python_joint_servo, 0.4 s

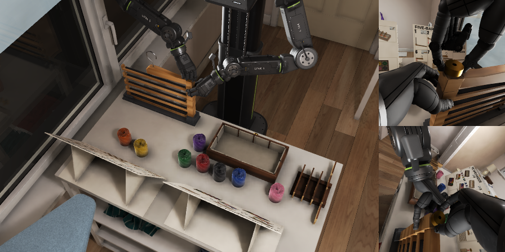R joints 90 38 -115 121 50 -36 43, 416 -19 274, 0 1 -100, 50 87 1, 10, tips 6 24 105, 17 55 105, 5 38 58, -8 35 53, -18 33 48. L joints 15 35 -56 115 12 -36 87, 418 -17 209, 0 -77 -64, -100 0 0, 23, tips 13 -19 105, 20 -54 106, 6 -55 105, -9 -36 47, -18 -35 43. Torso joints 938. Base. Camera 1435 551 1463, -53 -30 -79, -46 89 -4
right.servo_j([1.563, 0.660, -2.013, 2.111, 0.865, -0.634, 0.743])
right.gripper.move(0.010)
right.move_thumb(0.006, 0.024, 0.105)
right.move_index(0.017, 0.055, 0.105)
right.move_middle(0.005, 0.038, 0.058)
right.move_ring(-0.008, 0.035, 0.053)
right.move_little(-0.018, 0.033, 0.048)
left.servo_j([0.261, 0.613, -0.976, 2.001, 0.205, -0.625, 1.515])
left.gripper.move(0.023)
left.move_thumb(0.013, -0.019, 0.105)
left.move_index(0.020, -0.054, 0.106)
left.move_middle(0.006, -0.055, 0.105)
left.move_ring(-0.009, -0.036, 0.047)
left.move_little(-0.018, -0.035, 0.043)
torso.move(0.938)
base.move(0.000, 0.000, 0.000)

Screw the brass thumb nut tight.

right.servo_j([1.563, 0.660, -2.013, 2.113, 0.864, -0.636, 0.745])
right.move_thumb(0.014, 0.022, 0.104)
right.move_index(0.012, 0.059, 0.105)
right.move_middle(0.005, 0.038, 0.057)
right.move_little(-0.018, 0.034, 0.048)
left.servo_j([0.263, 0.613, -0.976, 2.000, 0.207, -0.625, 1.514])
left.gripper.move(0.008)
left.move_thumb(0.015, -0.039, 0.099)
left.move_index(0.019, -0.045, 0.103)
left.move_middle(0.005, -0.049, 0.103)
left.move_little(-0.018, -0.035, 0.042)
